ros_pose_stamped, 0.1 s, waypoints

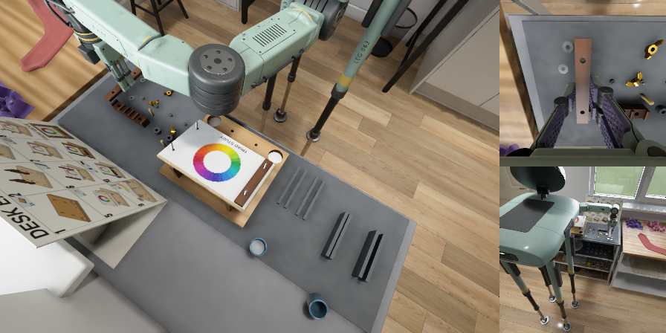R 598 -396 834, 0 0 -100, -4 100 0, 21. Base. Camera 804 170 1375, -34 -18 -92, -57 82 5
pose: {position: {x: 0.5984, y: -0.3961, z: 0.8340}, orientation: {x: -0.018, y: 1.000, z: 0.000, w: 0.002}}
gripper: {position: 0.0209}
base: {forward: 0.0000, left: 0.0000, turn_left: 0.000}

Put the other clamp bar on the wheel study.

pose: {position: {x: 0.5989, y: -0.3941, z: 0.8667}, orientation: {x: -0.024, y: 1.000, z: 0.000, w: 0.001}}
gripper: {position: 0.0001}
base: {forward: 0.0005, left: 0.0001, turn_left: 0.000}
